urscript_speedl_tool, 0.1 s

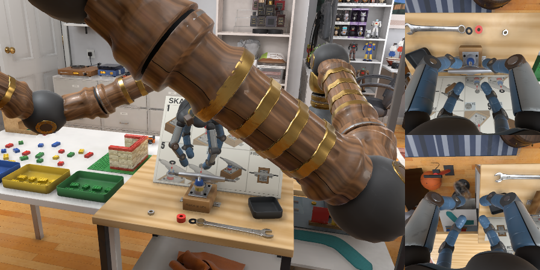R 285 381 779, 0 100 0, -51 0 86, 50, tips 0 -35 179, 35 0 178, 0 35 178, -35 0 178. L -5 391 901, -2 100 -1, -86 -2 -52, 66, tips 0 42 179, 43 0 179, 0 -43 179, -43 0 179. Base. Camera 543, 1 34 94, 100 -2 0

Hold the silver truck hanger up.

speedl(in_tool([0.002, -0.005, -0.002, 0.00, 0.00, 0.00]), a=5) # right
rq_move(190) # right
set_thumb([0.000, 0.000, 0.000]) # right
set_index([0.000, 0.000, 0.000]) # right
set_middle([0.000, 0.000, 0.000]) # right
set_ring([0.000, 0.000, 0.000]) # right
speedl(in_tool([-0.003, -0.011, 0.009, 0.00, 0.00, 0.00]), a=5) # left
rq_move(169) # left
set_thumb([0.000, 0.000, 0.000]) # left
set_index([0.000, 0.000, 0.000]) # left
set_middle([0.000, 0.000, 0.000]) # left
set_ring([0.000, 0.000, 0.000]) # left
set_base([0.000, 0.000, 0.00])
